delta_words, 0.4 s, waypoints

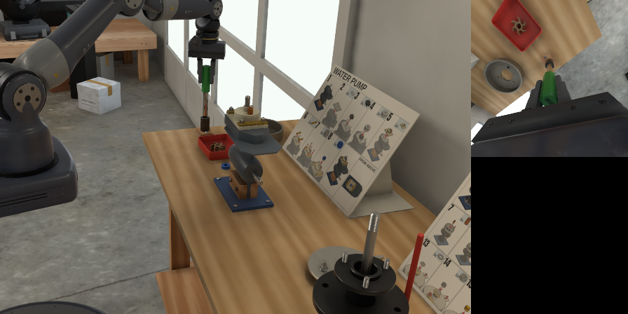R -71 518 1631, -1 100 -1, -100 -1 7, 25. Base. Camera 700, 2 43 90, 100 -4 0

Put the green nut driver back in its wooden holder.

R down 8 close 25 B500500500
